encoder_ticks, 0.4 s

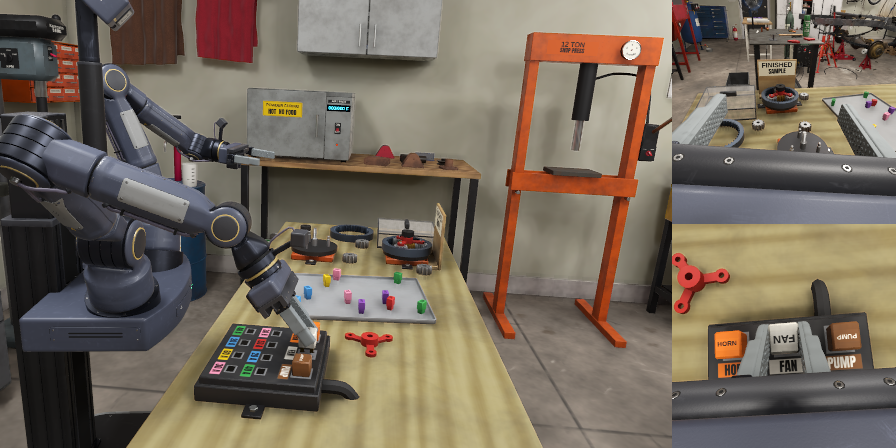R joints 98 30 79 103 122 -34 10, 464 -506 79, 59 -11 -80, -18 -98 0, 27. L joints 44 -29 -1 140 90 60 49, 360 271 265, 94 -34 -7, -35 -94 -6, 110. Torso joints 411. Base. Camera 411 -1292 472, 11 96 -25, 99 -10 5
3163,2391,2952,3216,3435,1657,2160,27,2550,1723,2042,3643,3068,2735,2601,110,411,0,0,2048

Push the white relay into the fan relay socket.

3154,2399,2935,3219,3421,1668,2165,1,2550,1723,2042,3643,3068,2735,2601,110,411,0,0,2048
